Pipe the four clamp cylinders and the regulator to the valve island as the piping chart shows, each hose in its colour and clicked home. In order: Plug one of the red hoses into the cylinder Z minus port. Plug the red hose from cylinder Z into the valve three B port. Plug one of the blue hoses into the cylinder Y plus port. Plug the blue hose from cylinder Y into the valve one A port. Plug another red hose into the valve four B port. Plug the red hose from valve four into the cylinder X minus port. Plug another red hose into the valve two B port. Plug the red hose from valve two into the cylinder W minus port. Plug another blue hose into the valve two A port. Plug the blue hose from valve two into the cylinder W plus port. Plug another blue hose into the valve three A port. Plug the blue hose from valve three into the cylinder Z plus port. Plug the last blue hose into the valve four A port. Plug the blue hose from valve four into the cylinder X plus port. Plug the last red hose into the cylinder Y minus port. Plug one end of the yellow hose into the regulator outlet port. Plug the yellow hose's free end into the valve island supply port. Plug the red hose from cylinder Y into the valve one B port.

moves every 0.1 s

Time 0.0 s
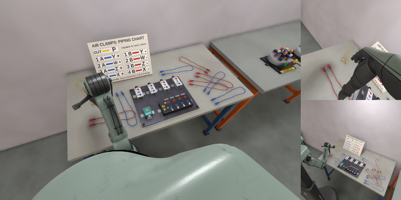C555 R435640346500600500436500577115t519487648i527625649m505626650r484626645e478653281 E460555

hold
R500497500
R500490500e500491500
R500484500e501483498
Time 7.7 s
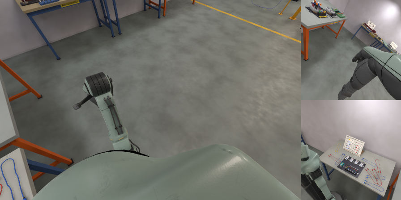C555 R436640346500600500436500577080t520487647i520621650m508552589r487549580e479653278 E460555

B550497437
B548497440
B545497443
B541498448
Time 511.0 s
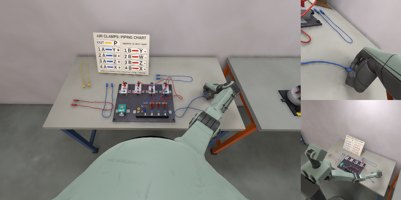C556 R605699395499600499490501600000t523542629i524568631m508554575r487552567e557624303 E500556

R501503500t499507497i501493496
Rt499505498
Rt500507497
Ri502491495
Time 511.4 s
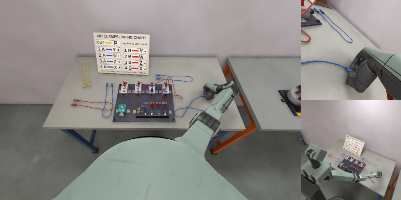C556 R606699395500600500491500600000t522542628i524568631m508554575r487552567e557624303 E500556

Rt501509496
Rt501507497i502492496
Rt500502499i500497499
Rt500499500i499500500
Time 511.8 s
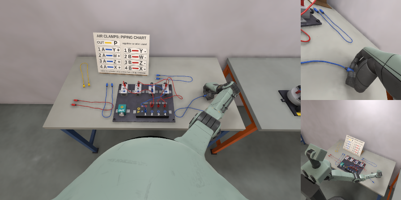C556 R606699395500600500491500600000t522542628i525568631m508554575r487552567e557624303 E500556

Ri499501500
Rt500499500i500501500
Rt500499500i500502500
Rt500497500i500504500
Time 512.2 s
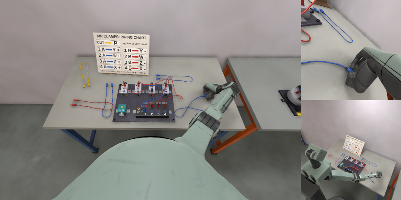C556 R606699395500600500491500600003t522540628i524570631m508554575r487552567e557624303 E500556

Rt500492501i499509499m500499504r500498504
Rt500491501i499509499m500498508r500497507
R500500500t500495500m500499510r500497508
Rt500500499m500499508r500498508
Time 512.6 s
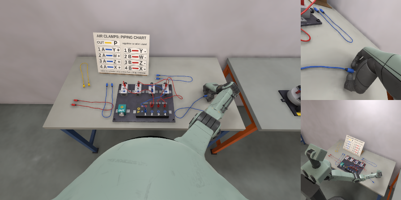C556 R606700395500600500491500600014t522532629i523579630m508552584r487549574e557624303 E500556

Rm500500506
Rt500501500r500500504
Rm500500502
Rm500500501
hold
R500499500
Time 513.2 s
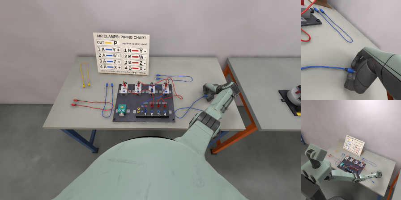C556 R606699395500600500491500600013t522534629i523579630m508552589r487549579e557624303 E500556

R500495500
R501490500
R503483500
R506477500
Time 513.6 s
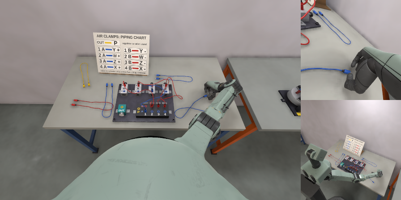C556 R606695395500600500491500600013t522534629i523579630m508552589r487549579e557624303 E500556

R509475500
R511476501
R509482501
R505489501
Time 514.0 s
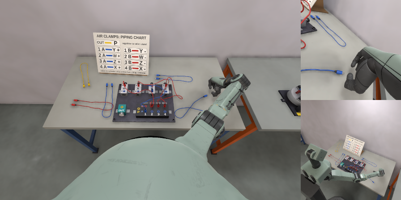C556 R611685395500600500491500600013t522534629i523579630m508552589r487549579e559622303 E500556

R502494501
hold
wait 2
Rt500499501i499501503
Rt501492510i498510512
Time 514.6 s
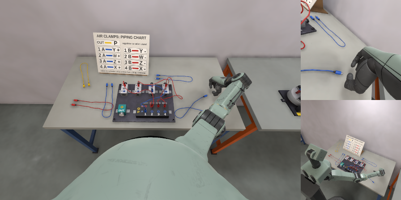C556 R611683395500600500491500600014t522533629i523580632m508552589r487549579e560621304 E500556

Rt500476519i496527519
Rt499464518i497537515
Rt498465509i499532505
Rt498477501i501516500
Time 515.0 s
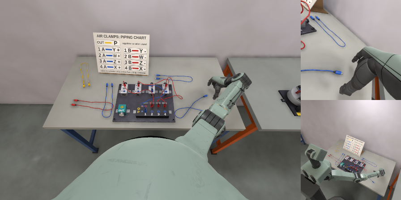C556 R611683395500600500491500600072t521495649i519620649m508552589r487549579e560621304 E500556

Rt498489498i500508498
Rt499495499i500503499
hold
Rt500501501i500498501
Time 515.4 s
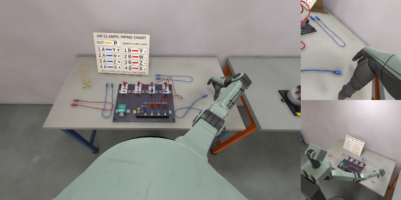C556 R611683395500600500491500600082t519487647i519625648m508552589r487549579e560621304 E500556

R500499500500499499500t500509501i500491502
R499498500500497498500t500511501i500487502
R496496500501495495500t500512501i500486501
R494494500502492492500i500489500
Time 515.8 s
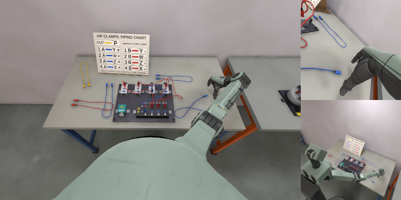C556 R611683395504600501486500599065t520497650i520611650m508552589r487549579e559622303 E500556

R493492499503489490500t500505499i500490500
R493491499504488489500t500503498i500490500
R493492499504488489500t500506499i500490499
R494492499504489490500t500508500i500490500
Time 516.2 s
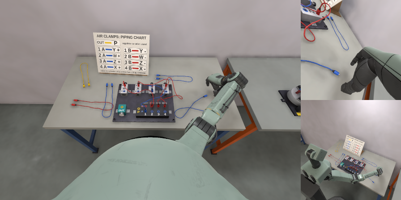C556 R608678396522597510467498594049t520506649i520597650m508552589r487549579e554629300 E500556

R495494499503492493500t500510500i500490500
R496497499502495495500t500511500i500489500
R498498500501497497500t500511500i501489500
Rt500511500i501489500
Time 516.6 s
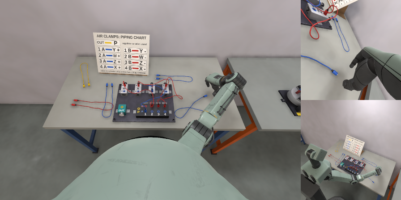C556 R607677395528595514460498592030t520519649i520584650m508552589r487549579e551633298 E500556

Rt500511500i500495500
Rt500510500i500495500
Rt500510500i500497500
Rt500500499
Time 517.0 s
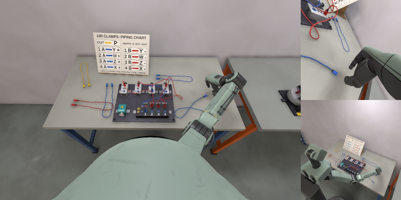C556 R607677396527595514460498592015t520531649i521578650m508552589r487549579e551632298 E500556

Rt500504499i501492499m500500499r500500499
Rt500501500i500499500m500500501r500500501
Rt500503501
Rt500503500r500500501
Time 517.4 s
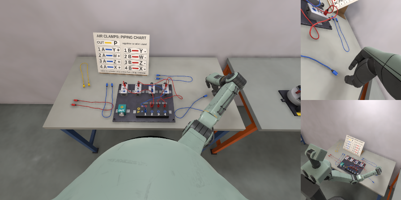C556 R607677395527595514460498592013t520532649i521576650m508552590r487549580e551632298 E500556

R499502499502500498500i500498499
R498504499503500495500t500503500i500501500
R495509498504500490500i500501500
R493513497506500485500
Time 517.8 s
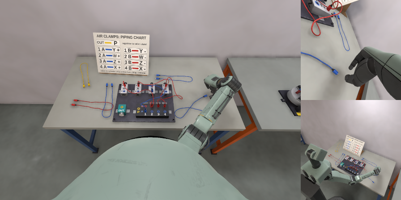C556 R606679395538591519460498591010t520535649i521576650m508552590r487549580e547637295 E500556

R491518496509501481500
R490521496510501478500
R490522495510501478500
R492522496510501478500
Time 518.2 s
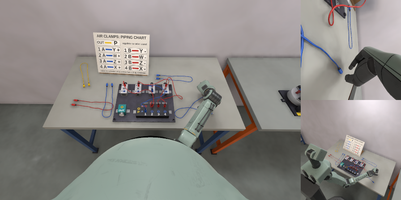C556 R604686394561574529460497592010t520535649i521576650m508552590r487549580e533650283 E500556

R493522497508500481500
R494520497506500485500
R497517498505500489500
R498514499503500493500
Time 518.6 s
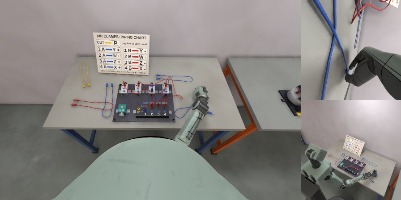C556 R602694393576554535460497592010t520536649i521576650m508552590r487549580e525655275 E500556

R499510500502500496500
R499507500501500497500
hold
hold
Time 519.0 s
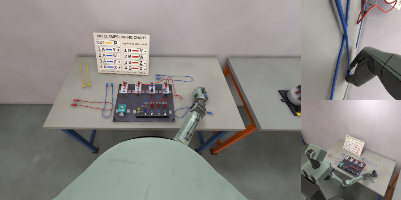C556 R602696393579549536460497592009t518536649i521576650m508552590r487549580e524655275 E500556

R500503500500500501500t501501500
Rt501505500i500496500
hold
Rt501506500i500495500
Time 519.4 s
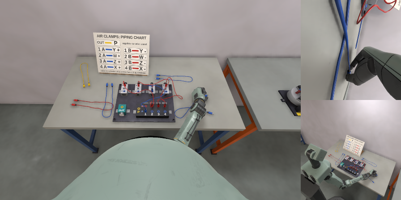C556 R602696393579549536460497592006t518539649i521576650m508552590r487549580e524655275 E500556

Rt501505500i501494500
Rt501505500i501493500
Rt501505500i501492500
Rt501502499i501494498
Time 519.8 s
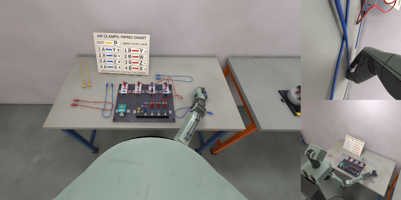C556 R602696394579549537460496592000t519543649i521573652m508552590r487549580e524655275 E500556

R501504499t501509497i502487496m500500498r500500498
Rt502517494i503481493m500499496r500500496
Rt502520492i504477491
Rt502519493m500500496r500500496
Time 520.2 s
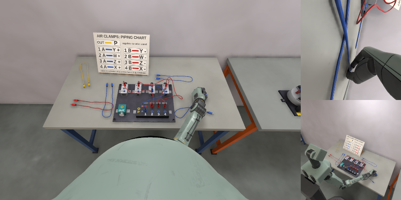C556 R602696393579549537460496592000t519545648i521572651m508551586r487549577e524655275 E500556

Ri504476491m500500496r500500497
R500500499m500500496r500500497
R500495499m500500496r500500497
R501487500t502518494i504479492m500500496r500501497
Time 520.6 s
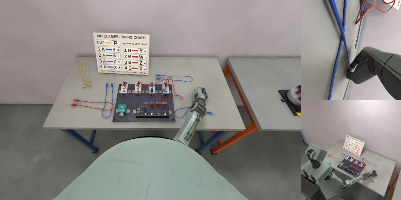C556 R602695393579550536460497592000t519544648i521571651m508552582r487549573e523656274 E500556

R501480500t502512496i503485495m500500496r500501497
R500481500t501508498i502489497m500500496r500501497
R500487500m500501497r500501497
R500493500
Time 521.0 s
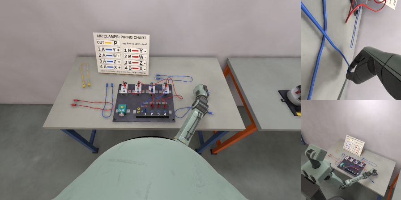C556 R602688393579550536460497592000t519543649i522571651m508553577r487550569e524656274 E500556

Rt501510497m500502499r500501498
hold
hold
R499497500500501500500
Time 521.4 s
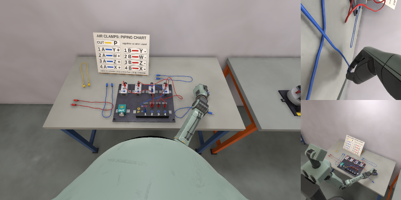C556 R602687393579550536460497592000t519543649i522571651m508554576r487551567e523656274 E500556

R498494500500502500500
R495491500500503501500
R493488499499505502500
R491484499499506502500
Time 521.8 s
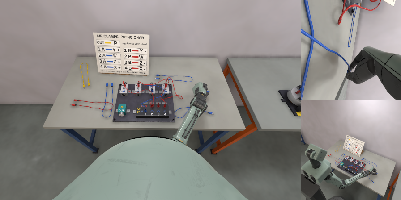C556 R599683392580552531466497594000t519543649i522571651m508554576r487551567e522656274 E500556

R489481499499508503500
R487478497499510504500
R484476496499511504500t502511497i502488496m500500499r500501500
R481476495499513506500t502513496i502486495
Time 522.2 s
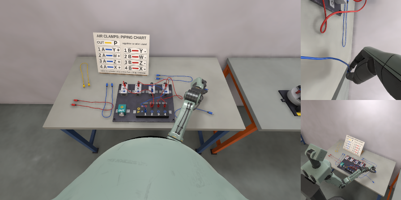C556 R593673390580557518481496598000t519543649i522570651m508554576r487551567e519656275 E500556

R480477494499515507500t502515495i502484494
R479478492499515507500t502518494i502483494
R478480491499516508500t502520493i503481493
R477482491500517510500t503522492i504479492
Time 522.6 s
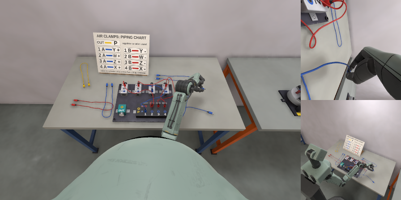C556 R583664386574567499505496600000t519543649i521570651m508554575r487552567e516655279 E500556

R475483490500517510500
R475484489500517510500
R475484489501517510500
R475485488502517511500
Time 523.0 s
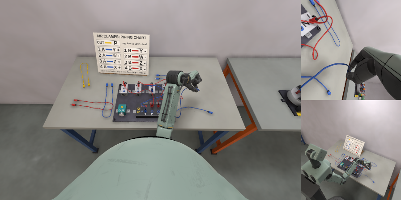C556 R572657380561578484531496595000t520544648i523570651m508554575r487552567e514653285 E500556

R475486488503516511500
R476488488504515511500
R476490488505515512500
R475491488506515512500
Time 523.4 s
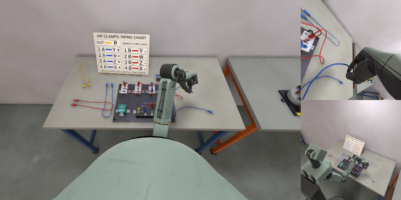C556 R560653374542588479553495585000t520544648i523570651m508554575r487552567e512651289 E500556

R475493488506514513500
R475496487507512513500
R475497487509512513500
R475499487510512513500
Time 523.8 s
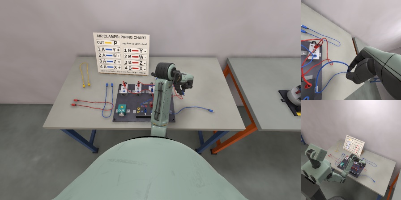C556 R548651368520597486570496572000t520544648i523570651m508554575r487552567e510652288 E500556

R475500487511511513500
R475501486512511513500
R475501485512510512500
R475503484512509511500
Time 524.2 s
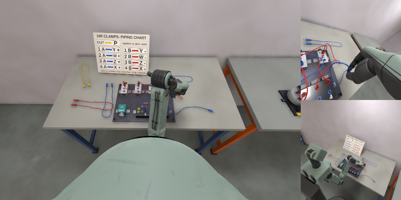C556 R537651363503600501580497560000t520544648i523570651m508554575r487552567e507655280 E500556

R475505484512509510500
R475506483511508510500
R476508482511507509500t504518494i502482493
R477510481511506509500t504520493i502480492
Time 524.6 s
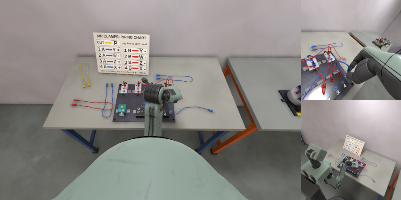C556 R525654355488597522588499548000t520543649i522570651m508554575r487552567e504660265 E500556

R478512480511505509500t504518494i502482494
R479514483510503507500t502516495i502484495
R481516486508502506500t501510497i502491497
R483516489507502506500t500510497
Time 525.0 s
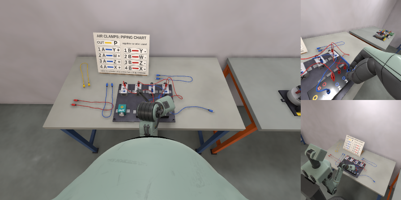C556 R516660350481592535590502544000t521544649i521570651m508554575r487552567e503662245 E500556

R486516493506502505500i502490497
R489514496505502503500
R491513499503501502500i501489497
R494511502502500502500
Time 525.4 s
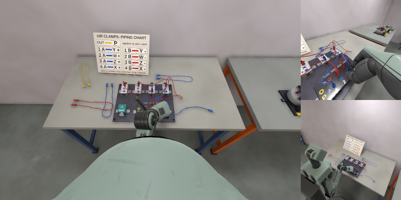C556 R511666348477588543591503541000t521544649i522571651m508554575r487552567e504662234 E500556

R496509503
R498506503
R499504503
hold
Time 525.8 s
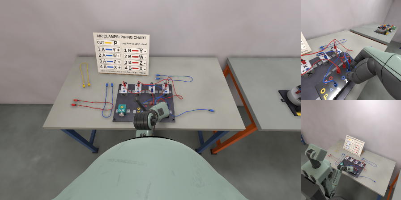C556 R509669349476587543591504542000t521544649i521571651m508554575r487552567e504662233 E500556

Rt499509497
R500500500
hold
hold
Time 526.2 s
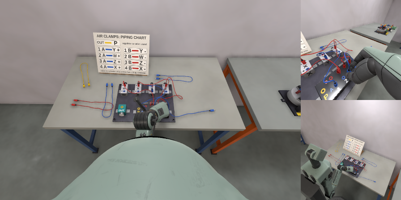C556 R509669349476587543591504542000t520543649i521571651m508554575r487552567e504662233 E500556

hold
R499503502500500499500
R497506504501500497500
R494511508502500496500
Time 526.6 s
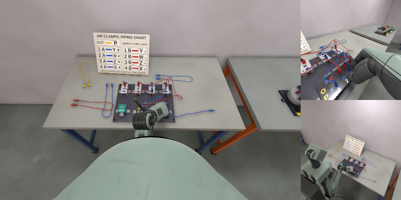C556 R508671351479587544591501542000t520543649i521571651m508554575r487552567e505662233 E500556

R493515510502500495500
R494516508501500496500
R496514505501500497500
R498510503
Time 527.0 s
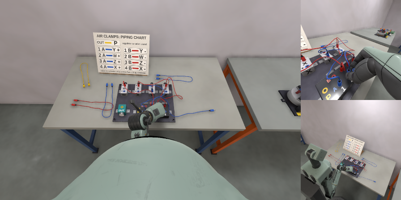C556 R506678354484587546591495542000t520543649i521571651m508554575r487552567e506662233 E500556

R500506501
hold
hold
hold
Rt499510497
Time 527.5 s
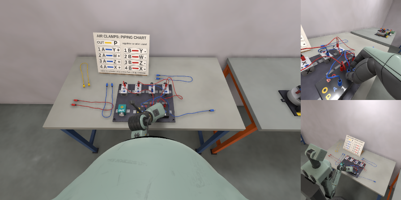C556 R506679354484587546591495542000t520543649i521571651m508554575r487552567e506661232 E500556

hold
hold
hold
R500501500
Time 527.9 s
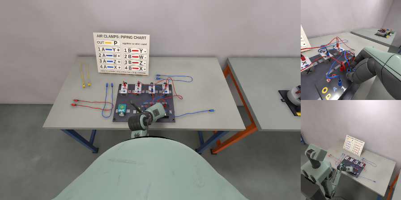C556 R506679354484587546591495542000t520543648i521571651m508554575r487552567e506661232 E500556

R500502500
R500503500501500501500
R500503500
R500503499
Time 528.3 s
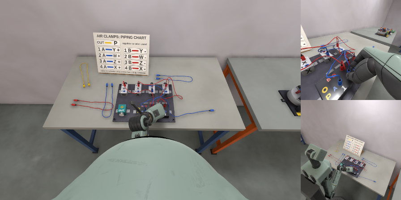C556 R506680354483587547591496542000t519543648i521571651m508554575r487552567e506661232 E500556

R500503500
R500503500t500511497i502487496
R500503500t500514496i502485495
Rt501516495i503483494
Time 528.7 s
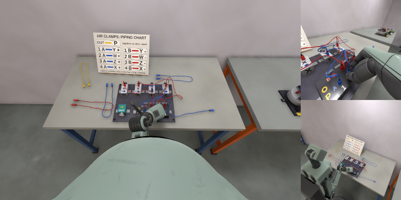C556 R506680354483587547591495542000t519544649i521570651m508554575r487552567e506661231 E500556

Rt501518494i504481493
Rt501519493i504479492
Rt501520493i503478492
hold
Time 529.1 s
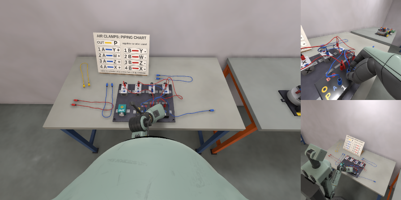C556 R506680354483587547591496542000t519544648i521570651m508554575r487552567e506661231 E500556

hold
R500503501
hold
R500504501
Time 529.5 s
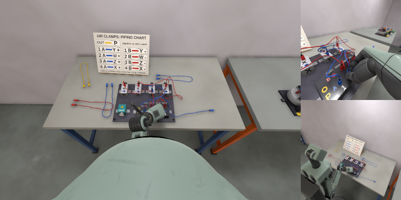C556 R506680354483587547591495542000t519544648i521570651m508554575r487552567e506661231 E500556

R500506501
hold
R500505501
hold
